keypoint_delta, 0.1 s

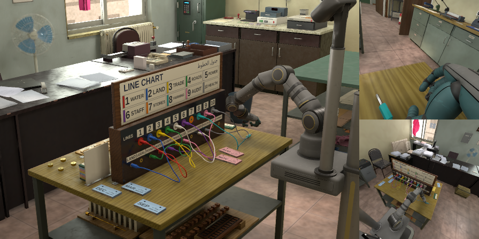R 368 865 2413, 3 88 48, 100 -1 -5, 17, tips 13 19 90, 14 60 91, 6 36 62. Base. Camera 942, 0 32 95, 100 1 0

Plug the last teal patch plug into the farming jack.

R490536517513499502503499497t500500500i500500500m500500499
